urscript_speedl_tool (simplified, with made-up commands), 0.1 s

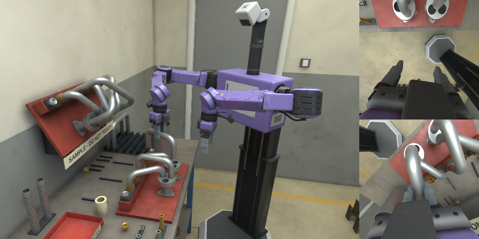R -84 490 1052, 0 100 0, -64 1 -77, 27. L 129 472 912, 0 100 0, 38 0 92, 81. Base. Camera 1523, 1 36 93, 100 -2 0

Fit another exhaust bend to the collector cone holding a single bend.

right: speedl(in_tool([-0.001, 0.003, 0.018, 0.00, 0.00, 0.00]), a=5)
right: rq_move(208)
left: speedl(in_tool([0.000, 0.000, 0.000, 0.00, 0.00, 0.00]), a=5)
left: rq_move(35)
set_base([0.000, 0.000, 0.00])
